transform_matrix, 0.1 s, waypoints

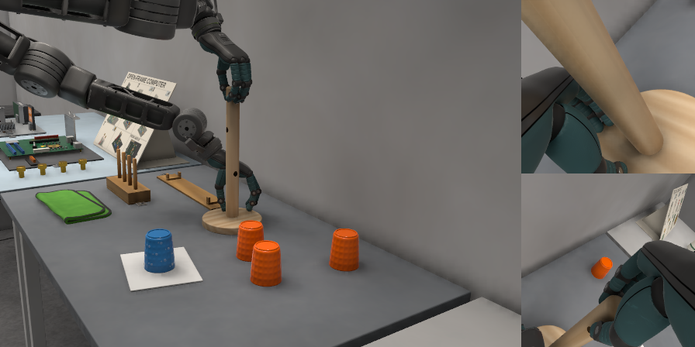R 638 -71 1102, 3 2 -100, 31 -95 -1, 21, tips 17 30 124, 21 66 126, 4 66 126, -13 59 121. L 666 -47 833, -2 -10 -99, -88 47 -3, 43, tips 14 -18 124, 21 -76 126, 4 -76 125, -13 -76 122. Base. Camera 7 -1094 1262, 55 79 -27, 82 -56 2
right matrix: 0.952 0.305 0.026 0.638 0.305 -0.952 0.021 -0.071 0.031 -0.012 -0.999 1.102; gripper: 0.021; thumb: 0.017 0.030 0.124; index: 0.021 0.066 0.126; middle: 0.004 0.066 0.126; ring: -0.013 0.059 0.121
left matrix: -0.471 -0.882 -0.024 0.666 -0.876 0.471 -0.099 -0.047 0.098 -0.026 -0.995 0.833; gripper: 0.043; thumb: 0.014 -0.018 0.124; index: 0.021 -0.076 0.126; middle: 0.004 -0.076 0.125; ring: -0.013 -0.076 0.122
base: 0.000 0.000 0.000

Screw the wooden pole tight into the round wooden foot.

right matrix: 0.990 -0.137 0.022 0.634 -0.138 -0.990 0.012 -0.070 0.021 -0.015 -1.000 1.100; gripper: 0.006; thumb: 0.019 0.059 0.113; index: 0.020 0.048 0.120; middle: 0.004 0.056 0.122
left matrix: -0.467 -0.883 -0.057 0.653 -0.877 0.470 -0.097 -0.039 0.113 0.004 -0.994 0.809; gripper: 0.049; thumb: 0.015 -0.016 0.124; middle: 0.003 -0.084 0.129
